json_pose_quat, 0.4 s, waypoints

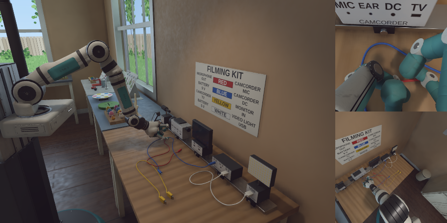R 685 227 58, 76 32 -57, -19 -73 -66, 40, tips 0 23 110, 26 -8 108, 22 29 146, 16 -19 80, -34 -11 146. Base. Camera 625 -966 649, 6 94 -34, 100 -7 -2
{"arm": {"position": [0.685, 0.227, 0.058], "rotation": [0.287, -0.854, 0.233, -0.365], "gripper": 0.040, "thumb": [0.000, 0.023, 0.110], "index": [0.026, -0.008, 0.108], "middle": [0.022, 0.029, 0.146], "ring": [0.016, -0.019, 0.080], "little": [-0.034, -0.011, 0.146]}, "base": [0.000, 0.000, 0.000]}

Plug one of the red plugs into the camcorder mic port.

{"arm": {"position": [0.662, 0.216, 0.050], "rotation": [0.368, -0.885, 0.024, -0.285], "gripper": 0.042, "thumb": [0.000, 0.028, 0.100], "middle": [0.021, 0.029, 0.146], "ring": [0.013, -0.017, 0.093]}}
